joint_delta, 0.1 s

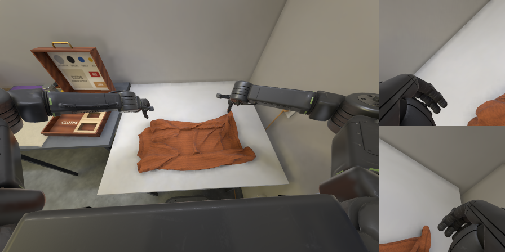R joints 81 50 -99 103 -138 71 -91, 567 -240 938, 0 0 -100, 92 -39 0, 50, tips 13 9 105, 18 71 105, 3 71 105, -10 71 102, -22 70 93. L joints 94 45 -122 103 44 -48 83, 563 193 917, -1 0 -100, -100 2 1, 40, tips 12 -13 104, 17 -66 106, 4 -66 105, -11 -66 102, -23 -69 92. Torso joints 775. Base. Head -3 56. Camera 125 -4 1432, 55 -3 -83, -5 -100 0

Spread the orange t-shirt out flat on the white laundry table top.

R523461464427521522580501t500500500i500500500m500500500r500500500l500503499 L479485507474485491531501t500501500i500500501m500500500r500500500l500501500 T497 B500500500
